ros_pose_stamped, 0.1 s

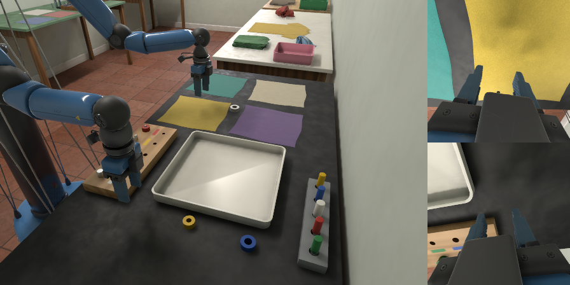R 629 -274 78, 0 0 -100, 0 -100 0, 47. L 600 355 73, 0 0 -100, -17 -99 0, 56. Base. Camera 992 -705 594, -25 78 -58, 95 31 0
right_pose: {position: {x: 0.6292, y: -0.2743, z: 0.0776}, orientation: {x: 1.000, y: 0.001, z: 0.000, w: 0.000}}
right_gripper: {position: 0.0466}
left_pose: {position: {x: 0.5995, y: 0.3550, z: 0.0725}, orientation: {x: -0.996, y: 0.086, z: -0.001, w: 0.000}}
left_gripper: {position: 0.0556}
base: {forward: 0.0000, left: 0.0000, turn_left: 0.000}

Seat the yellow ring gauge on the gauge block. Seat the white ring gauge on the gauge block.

right_pose: {position: {x: 0.6291, y: -0.2742, z: 0.0775}, orientation: {x: 1.000, y: 0.001, z: 0.000, w: 0.000}}
base: {forward: 0.0015, left: 0.0000, turn_left: 0.000}
